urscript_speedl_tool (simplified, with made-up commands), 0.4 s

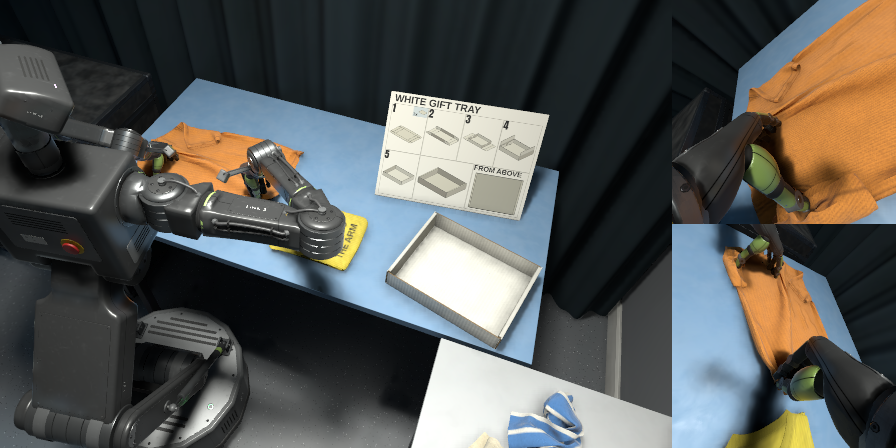R -206 1011 921, 8 99 -8, -49 11 86, 0, tips 12 43 124, 21 50 125, 1 52 126, -12 47 122, -27 49 109. L -498 1077 1068, -1 100 -4, -18 -4 -98, 96, tips 17 17 121, 21 -113 120, 5 -109 122, -13 -97 121, -27 -96 106. Base. Camera 1892, 1 78 63, 100 -1 0

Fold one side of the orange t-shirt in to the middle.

right: speedl(in_tool([0.000, 0.000, 0.000, 0.00, 0.00, 0.00]), a=5)
right: rq_move(255)
right: set_thumb([0.000, 0.000, 0.000])
right: set_index([0.000, 0.000, 0.000])
right: set_middle([0.000, 0.000, 0.000])
right: set_ring([0.000, 0.000, 0.000])
right: set_little([0.000, 0.000, 0.000])
left: speedl(in_tool([-0.001, 0.015, 0.005, 0.01, 0.00, 0.00]), a=5)
left: rq_move(112)
left: set_thumb([0.000, -0.101, 0.008])
left: set_index([-0.002, 0.056, 0.015])
left: set_middle([0.002, 0.066, 0.010])
left: set_ring([0.000, -0.003, 0.002])
left: set_little([0.000, -0.003, 0.000])
set_base([0.000, 0.000, 0.000])
